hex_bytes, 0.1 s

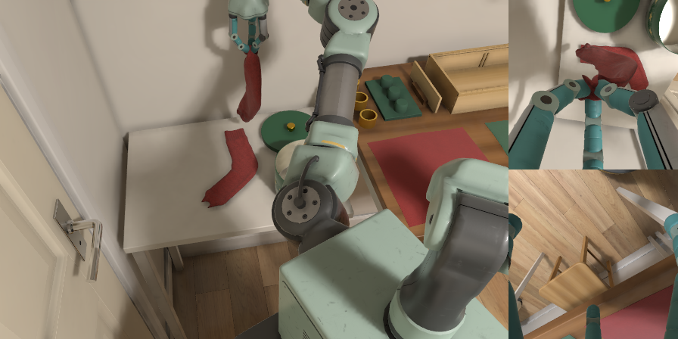R 435 730 400, 0 100 0, -50 0 87, 142, tips 0 -82 147, 71 41 147, -71 41 147. L -31 582 901, 0 100 0, 78 0 -63, 3, tips 0 8 148, 8 -6 148, -9 -5 146. Base. Camera 884, -3 75 66, 100 4 0

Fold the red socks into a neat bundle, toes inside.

800800800800800800000800800800800800800800800800800800800800800800EBE800800800800800800800800800800800800
